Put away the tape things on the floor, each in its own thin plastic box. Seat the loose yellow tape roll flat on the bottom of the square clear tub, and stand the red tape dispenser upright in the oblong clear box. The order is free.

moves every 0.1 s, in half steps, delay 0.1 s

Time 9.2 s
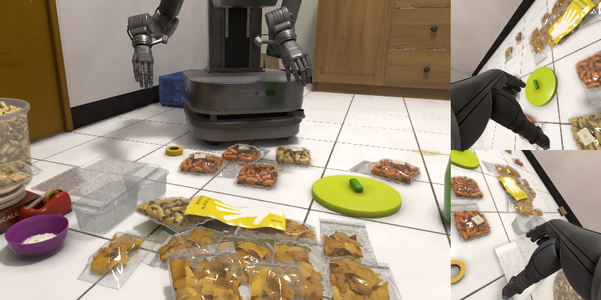C519 R440541543500600500521500402081t513490603i518589604m503590605r489590602l476588586e440495639 L553537525522597503482501598081t513510603i518411604m503410605r490410602l476412586e555516616

hold
R500498500m500499500
Ri498500500m500484499r500491501l500498501
Ri496500500m500463488r500464495l502480506
Ri496500500m501453468r502447473l505455497
Ri497500500m502465463r502458456l506449473
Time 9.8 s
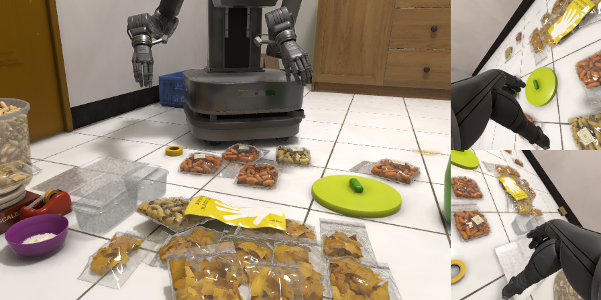C519 R440541543500600500521500402073t513490603i515589604m503561599r489564601l477575591e440495639 L553537525523597504482501598081t513510603i518411604m503410605r490410602l476412586e555516616

Rm501485474r502481463l503469461
Rl502490471
Rm500499495r500500496l500500487
Rm500500496r500500496l501500495
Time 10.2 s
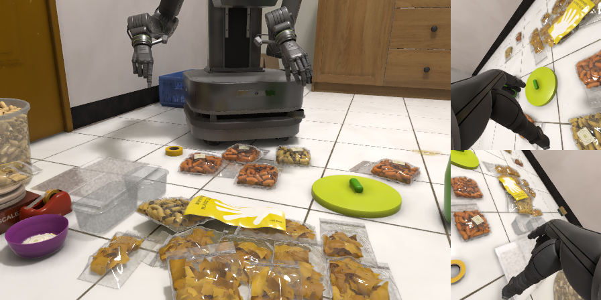C519 R440541543500600500521500402061t513489603i513589604m505537566r491533559l482532554e440495639 L553537525522597504482501598081t513510603i518411604m503410605r490410602l476412586e555516616

R504508504500494503500t500506501i500495501 L509498503500504500500
R512520511503484506500t500511501i500489501 L524494506500510500500
R518534519506474508500t500512501i500488501 L548490513500520500500e556510514
R522544526507464510500t500512500i500487500 L574486518500528500500
